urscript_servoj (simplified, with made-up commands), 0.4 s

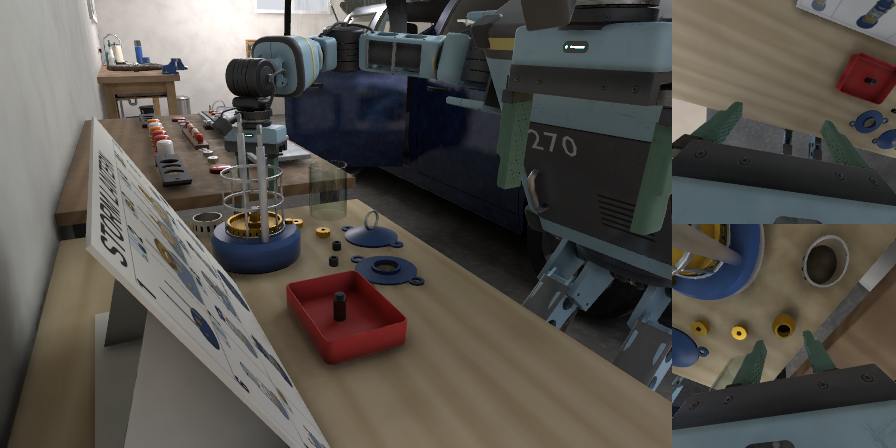R joints 132 65 -110 98 -86 82 -9, 507 -405 76, -1 0 -100, 66 -75 0, 52. L joints 130 49 -79 107 -77 106 -119, 476 242 238, 0 0 -100, 0 -100 0, 110. Torso joints 373. Base. Camera 808 465 349, -45 -82 -36, -88 48 0
right: servoj([2.3116, 1.1289, -1.9220, 1.7140, -1.4939, 1.4237, -0.1639])
right: rq_move(135)
left: servoj([2.2725, 0.8525, -1.3737, 1.8661, -1.3481, 1.8513, -2.0840])
left: rq_move(0)
set_torso([0.373])
set_base([0.000, 0.000, 0.0000])

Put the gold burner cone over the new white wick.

right: servoj([2.2843, 1.1284, -1.9260, 1.7131, -1.5105, 1.3933, -0.1615])
